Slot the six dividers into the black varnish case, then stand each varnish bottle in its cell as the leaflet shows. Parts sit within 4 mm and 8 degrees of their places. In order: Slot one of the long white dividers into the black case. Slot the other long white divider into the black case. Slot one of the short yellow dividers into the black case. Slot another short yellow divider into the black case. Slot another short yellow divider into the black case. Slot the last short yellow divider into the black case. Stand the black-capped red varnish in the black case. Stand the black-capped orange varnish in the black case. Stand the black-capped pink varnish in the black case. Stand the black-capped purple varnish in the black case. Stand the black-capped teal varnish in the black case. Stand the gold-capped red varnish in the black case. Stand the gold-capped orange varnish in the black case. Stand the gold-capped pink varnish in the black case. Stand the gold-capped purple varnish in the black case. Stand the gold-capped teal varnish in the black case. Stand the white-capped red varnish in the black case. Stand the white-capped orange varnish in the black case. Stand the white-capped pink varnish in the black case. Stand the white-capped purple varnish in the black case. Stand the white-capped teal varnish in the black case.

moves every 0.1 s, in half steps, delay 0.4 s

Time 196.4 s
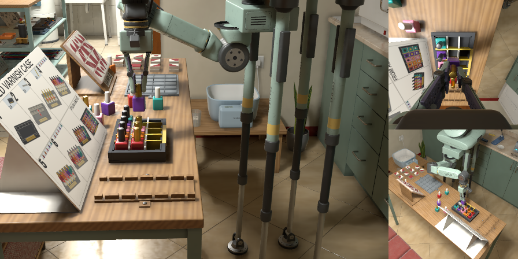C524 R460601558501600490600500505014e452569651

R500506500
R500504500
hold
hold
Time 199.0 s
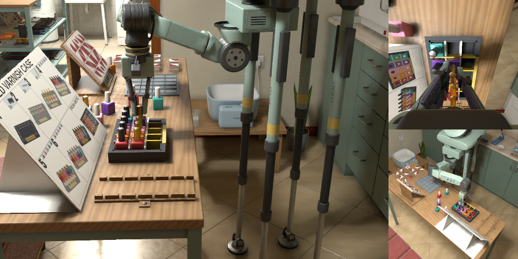C524 R460618558499600499600501505014e451574646

hold
hold
R500496500
R500482500
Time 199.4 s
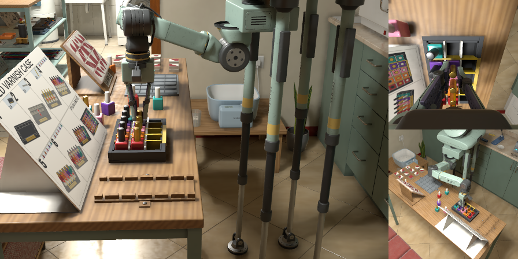C524 R460621558499600499600501505018e450575647

R500466500
R496452502
R491448509
R473462522500498500500
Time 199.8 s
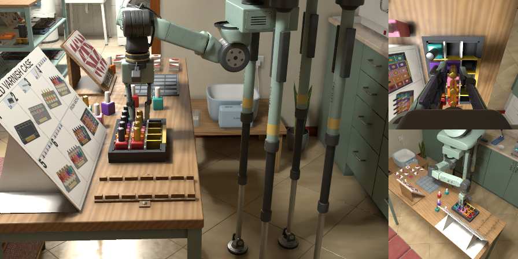C524 R460621558499600499600501505027e450575647

R454480537500496500500
R435496550500494500500
R425502559500492500500
R418502565500492500500
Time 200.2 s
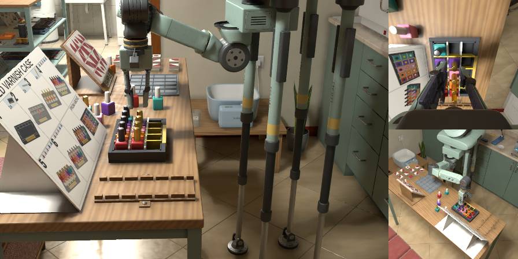C524 R459611559499600499600501505027e451571647

R418502565502494500500
R418502565502494500500
R422502563502492500500
R422502563502492500500
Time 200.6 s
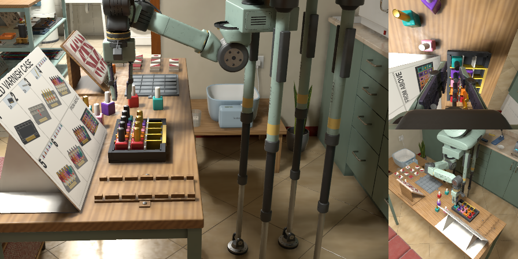C524 R445610570500600498599501510027e449572656

R423502559502494500500
R435502550500496500500
R452504537500496500500
R473512524
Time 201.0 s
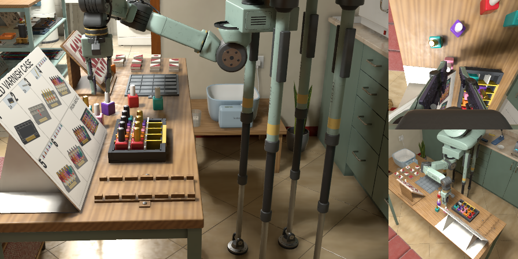C524 R427610583500600499599500515027e447574667

R489518509
R496518502
R498510500
R500504500
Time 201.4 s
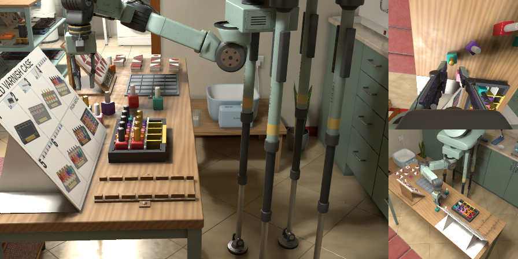C524 R415611593501600499598499519027e446576673

hold
hold
hold
R502512500
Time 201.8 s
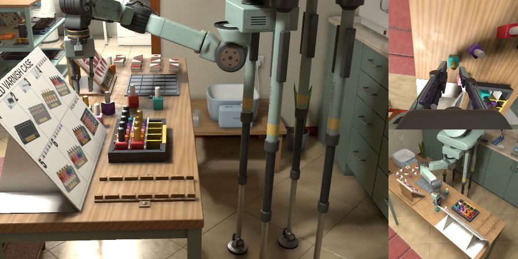C524 R414614594500600500598500519027e446578675

R502524498500502500500
R502534498
R502536500
R500532500
R500526500
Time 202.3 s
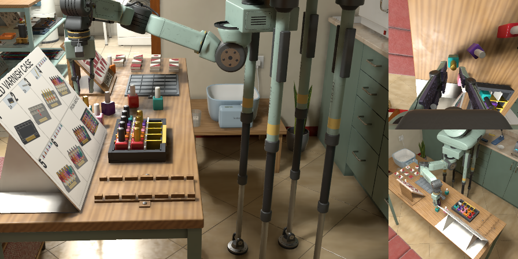C524 R414615594500600500598500519027e445578675

R500516500
hold
R500502500
R500500500500500502481
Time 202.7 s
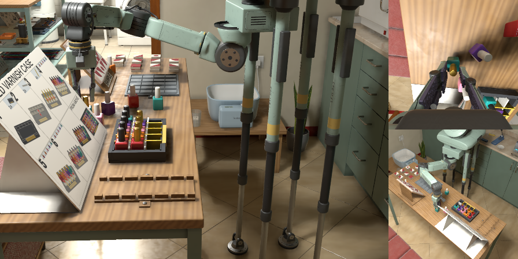C524 R414622593500600500598500518027e444582676

R500500500
R500500500500500500500
R500500500
hold
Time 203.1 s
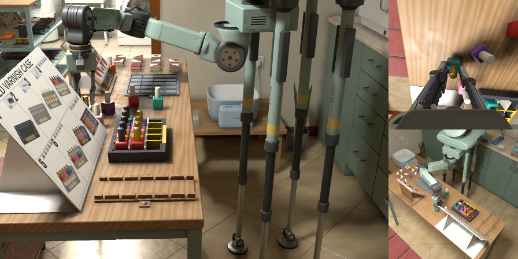C524 R414624594500600500598500518027e444583677

hold
hold
hold
R500498500
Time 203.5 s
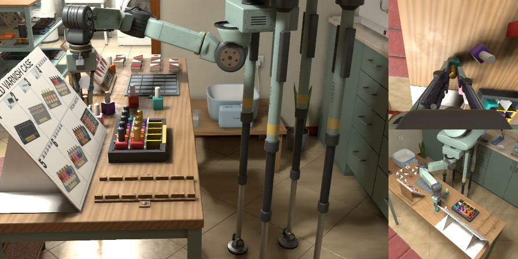C524 R414624594500600500598500518015e444583677

R500482500
R500460500
R504432498
R510414493
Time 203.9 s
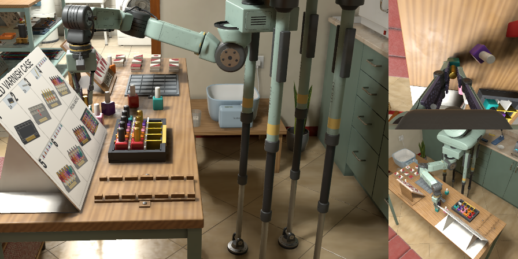C524 R414624594500600500598500518015e444583677

R529414482500502500500
R552428471500504500500
R574452457500506500500
R585474449500508500500
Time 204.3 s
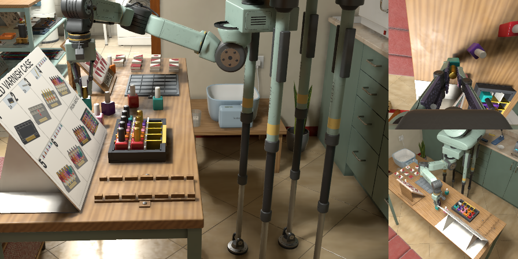C524 R415614593500600500598500518015e445579675

R591488444502508500500
R593490444500508500500
R593490446500508498500
R589490448500508498500
